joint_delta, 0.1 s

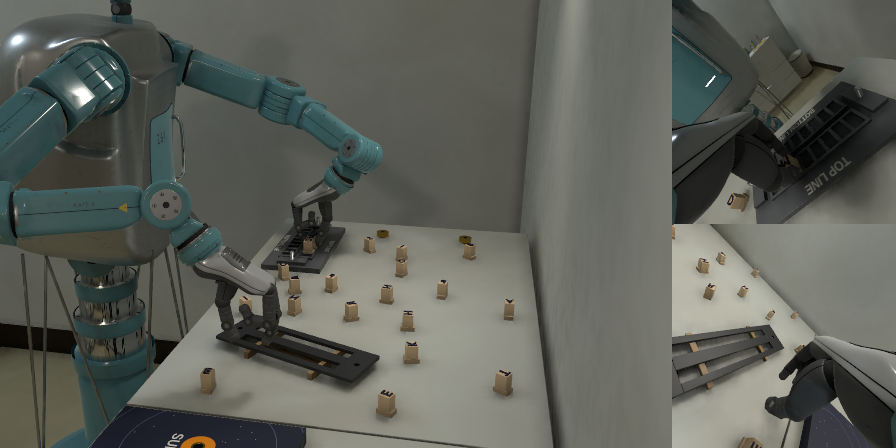R joints -42 55 39 128 47 -56 27, 350 -466 81, 0 0 -100, 98 -18 0, 19, tips 15 24 124, 15 71 126, 7 44 74. L joints 80 3 -93 59 103 -103 -134, 428 53 39, -1 0 -100, 98 -21 -1, 6, tips 16 -32 124, 15 -61 125, 7 -45 62. Torso joints 268. Base. Camera 460 -1396 564, 1 95 -32, 100 -2 0

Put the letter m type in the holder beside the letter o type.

R439427554519522523428501t500500500i500500500m500500500 L501500501502501499502501t500502500i500499500m500500500 B500500500
